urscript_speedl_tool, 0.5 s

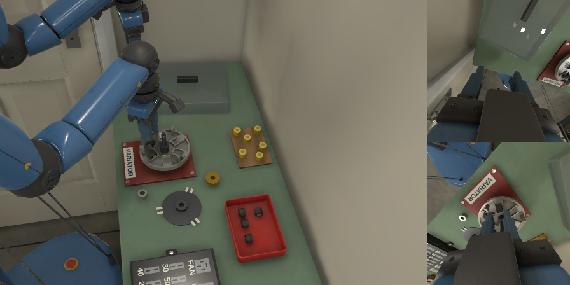R -131 810 715, 0 100 -1, 32 1 95, 22. L -191 746 961, 0 100 0, 33 0 -94, 60. Base. Camera 908, 3 76 64, 100 -3 0

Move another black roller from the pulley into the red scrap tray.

speedl(in_tool([0.001, 0.002, 0.055, -0.01, 0.00, -0.01]), a=5) # right
rq_move(252) # right
speedl(in_tool([0.000, 0.000, 0.000, 0.00, 0.00, 0.00]), a=5) # left
rq_move(92) # left
set_base([0.000, 0.000, 0.000])
